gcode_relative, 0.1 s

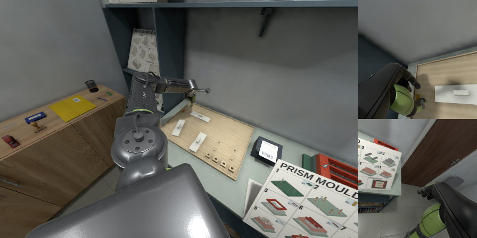R 331 -378 1211, 0 0 -100, 100 1 0, 96, tips 15 -12 123, 21 106 124, 4 106 125, -13 107 122, -28 104 102. L 435 695 913, -1 1 -100, -52 -85 -1, 12, tips 15 -27 124, 15 -65 125, 7 -44 75, -10 -40 66, -22 -39 60. Base. Head 66 43. Camera 55 76 1435, 30 67 -68, 91 -41 0

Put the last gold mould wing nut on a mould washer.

T2 G91 G1 X-6.5 Y7.4 Z-3.2 A0.0 B0.1 C4.1 S11.8
